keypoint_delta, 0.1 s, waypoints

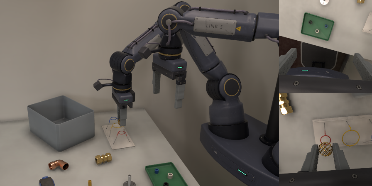R -50 508 986, 0 100 1, -33 -1 94, 27. L 92 337 817, 0 100 0, -47 0 88, 110. Camera 610, 1 37 93, 100 -3 0

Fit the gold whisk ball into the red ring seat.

R499529501499499505502500495 L500500500500501499500501499
